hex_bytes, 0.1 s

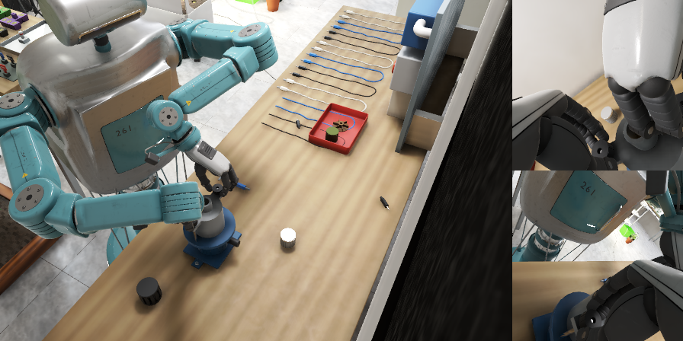R -173 746 547, 0 100 1, -9 -1 100, 21, tips 16 27 125, 22 64 125, 4 64 126. L -119 748 636, 0 100 0, -96 0 29, 21, tips 14 -28 125, 21 -63 126, 4 -64 126. Camera 920, -2 73 68, 100 3 0

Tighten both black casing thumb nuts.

80380680380D7F1AD7D007F78228027F38318017FF7E67F58008077FD7FC804AC5F3F8007B97F37F38307F67FF816804
